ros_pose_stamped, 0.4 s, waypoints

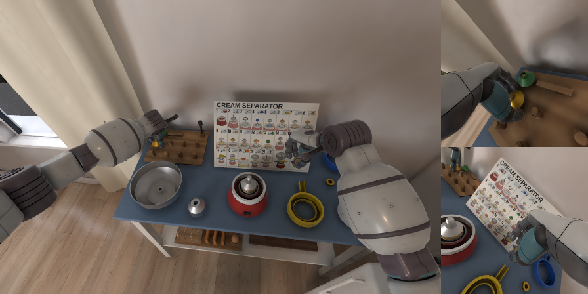R 586 -497 187, 0 0 -100, 99 16 -1, 26, tips 21 35 153, 34 82 154, 9 81 154. L 890 83 29, 1 1 -100, -75 -66 -2, 53, tips 22 -21 153, 34 -95 155, 9 -95 154. Base. Camera 147 -222 810, 65 -1 -76, -8 -99 -6
right_pose: {position: {x: 0.5856, y: -0.4969, z: 0.1865}, orientation: {x: -0.649, y: -0.761, z: 0.002, w: 0.002}}
right_gripper: {position: 0.0265}
right_thumb: {thumb_x: 0.0210, thumb_y: 0.0346, thumb_z: 0.1533}
right_index: {index_x: 0.0336, index_y: 0.0815, index_z: 0.1543}
right_middle: {middle_x: 0.0085, middle_y: 0.0814, middle_z: 0.1545}
left_pose: {position: {x: 0.8898, y: 0.0833, z: 0.0295}, orientation: {x: -0.910, y: 0.414, z: -0.004, w: 0.008}}
left_gripper: {position: 0.0533}
left_thumb: {thumb_x: 0.0217, thumb_y: -0.0212, thumb_z: 0.1531}
left_index: {index_x: 0.0337, index_y: -0.0948, index_z: 0.1547}
left_middle: {middle_x: 0.0090, middle_y: -0.0950, middle_z: 0.1542}
base: {forward: 0.0000, left: 0.0000, turn_left: 0.000}

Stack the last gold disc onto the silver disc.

right_pose: {position: {x: 0.5863, y: -0.4969, z: 0.1863}, orientation: {x: -0.649, y: -0.761, z: 0.002, w: 0.002}}
right_gripper: {position: 0.0266}
right_thumb: {thumb_x: 0.0212, thumb_y: 0.0343, thumb_z: 0.1526}
right_index: {index_x: 0.0334, index_y: 0.0822, index_z: 0.1543}
right_middle: {middle_x: 0.0085, middle_y: 0.0817, middle_z: 0.1544}
left_pose: {position: {x: 0.8898, y: 0.0833, z: 0.0375}, orientation: {x: -0.910, y: 0.414, z: -0.004, w: 0.008}}
left_gripper: {position: 0.0466}
left_thumb: {thumb_x: 0.0216, thumb_y: -0.0251, thumb_z: 0.1528}
left_index: {index_x: 0.0339, index_y: -0.0912, index_z: 0.1544}
left_middle: {middle_x: 0.0090, middle_y: -0.0916, middle_z: 0.1540}
base: {forward: 0.0003, left: 0.0004, turn_left: 0.000}
